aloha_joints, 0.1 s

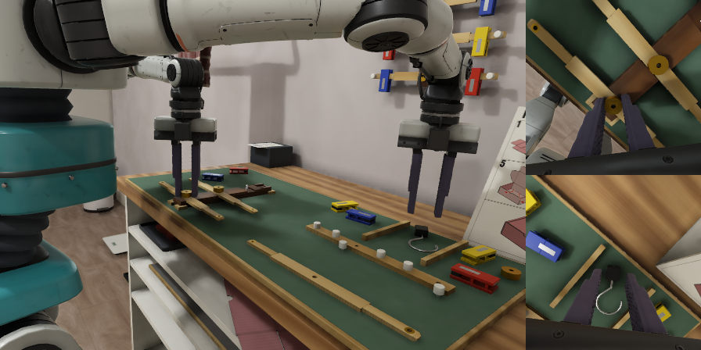R joints 101 57 -114 63 -77 77 -16, 540 -492 68, 5 2 -100, 32 -95 0, 36. L joints 88 8 -96 106 86 -84 -41, 335 -34 44, 0 0 -100, 64 -77 0, 25. Torso joints 342. Base. Camera -180 -663 279, 76 61 -23, 63 -78 4
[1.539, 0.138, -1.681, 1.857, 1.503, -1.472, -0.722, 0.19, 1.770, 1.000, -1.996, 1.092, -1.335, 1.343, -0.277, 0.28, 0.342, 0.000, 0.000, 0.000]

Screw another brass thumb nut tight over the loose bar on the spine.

[1.542, 0.139, -1.688, 1.861, 1.504, -1.463, -1.199, 0.00, 1.767, 1.000, -1.997, 1.092, -1.335, 1.340, -0.277, 0.28, 0.343, 0.000, 0.000, 0.000]
